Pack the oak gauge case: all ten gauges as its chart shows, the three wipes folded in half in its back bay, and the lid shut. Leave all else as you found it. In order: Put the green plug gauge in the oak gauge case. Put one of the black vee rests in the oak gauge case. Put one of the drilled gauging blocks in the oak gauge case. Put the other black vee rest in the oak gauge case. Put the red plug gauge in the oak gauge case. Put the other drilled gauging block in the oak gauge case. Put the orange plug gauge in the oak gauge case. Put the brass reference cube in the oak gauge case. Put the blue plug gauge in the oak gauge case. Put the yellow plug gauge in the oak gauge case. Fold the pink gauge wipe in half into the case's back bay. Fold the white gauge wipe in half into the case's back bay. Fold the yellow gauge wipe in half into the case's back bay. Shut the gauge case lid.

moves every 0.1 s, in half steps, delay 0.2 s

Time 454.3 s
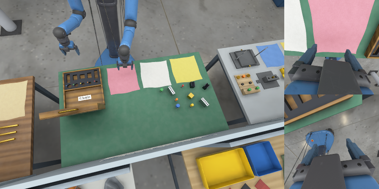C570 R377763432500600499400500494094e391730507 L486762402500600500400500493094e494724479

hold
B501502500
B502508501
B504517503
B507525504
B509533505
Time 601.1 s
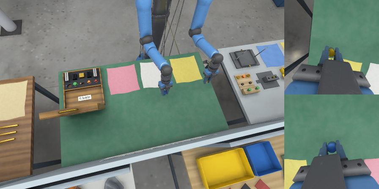C570 R562765352512593464405500468029e525724443 L652765378507594467402500480021e624727472

R432494546500512500500
R438494542500510500500
R456494532500508502500
R472496520
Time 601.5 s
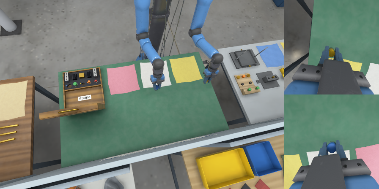C570 R547763362509593464403501476029e518728455 L652765378507594467402500480021e624727472

R486498508500502500500
hold
hold
hold
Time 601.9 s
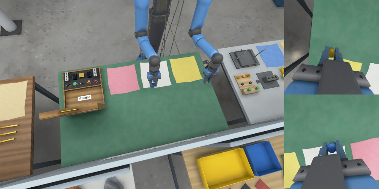C570 R541763366508593463402500479029e515729461 L652764378507594467402500480021e624727472

B500499500
R500498502 B499497500
R500498502 B499494500
B498489500
B497485500
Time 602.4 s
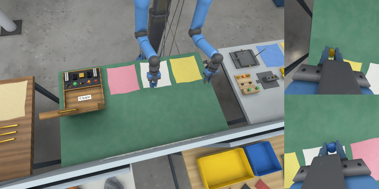C570 R541763365508593463402500479029e515729461 L651765378507594467402500480021e624727472

B496480500
B495476500
B494472500
B493469500
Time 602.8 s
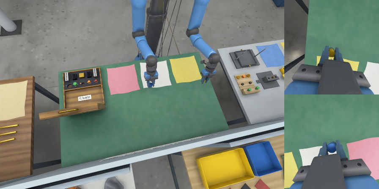C570 R535763366508593463402500479029e508729461 L645765378507594467402500480021e617727472

B493465500
B492462500
B492459500
B491456500
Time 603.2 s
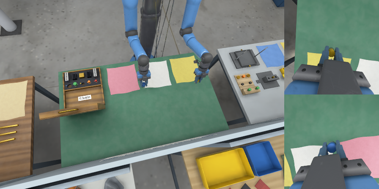C570 R523763366508593463402500479029e494729462 L633765379507594467402500480021e603727472

B491453500
B490451501
B489448501
B489446500
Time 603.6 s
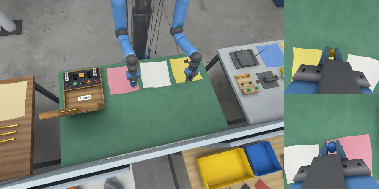C570 R501763366508593463402500479029e475729462 L611765379507594467402500480021e584727473

B489446500
B489445500
B488444500
B488443500
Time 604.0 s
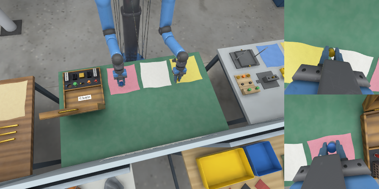C570 R477763366508593463402500479029e451729462 L587764379507594467402500480021e560727473

B488443500
B489443500
B489443500
B489444501
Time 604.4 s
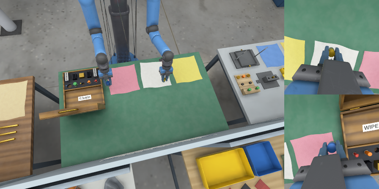C570 R451763367508593463402500479029e425729462 L561765380507594467402500480021e534727473

B489446500
B489448500
B489450500
B490452501
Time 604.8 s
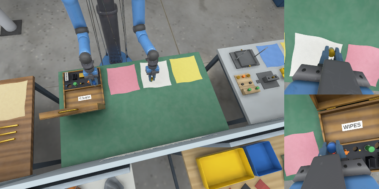C570 R429763367508593463402500479029e400729462 L539764380507594467402500479021e509727473

B491455500
B492457500
B492460500
B492463500
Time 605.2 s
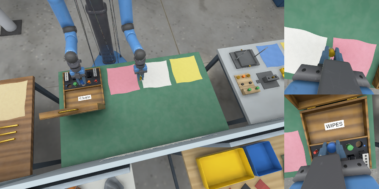C570 R404763367508593463402500479029e378729463 L514764380507594467402500479021e487727474

B493467500
B494471500
B495475500
B496478500
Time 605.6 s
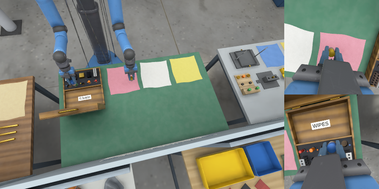C570 R387763367508593463402500479029e361729463 L497764380507594467402500479021e470727474

B497482500
B497487500
B498492500
B499496500
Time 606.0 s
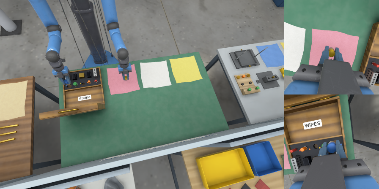C570 R377763367508593463402500479029e350729463 L487764380507594467402500479021e459727474

hold
hold
hold
hold
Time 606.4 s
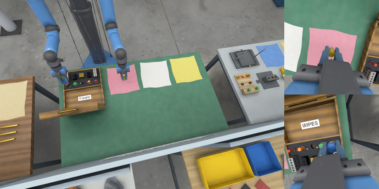C570 R374763367508593463402500479029e348729463 L485764380507594467402500479021e457727474

hold
hold
hold
hold
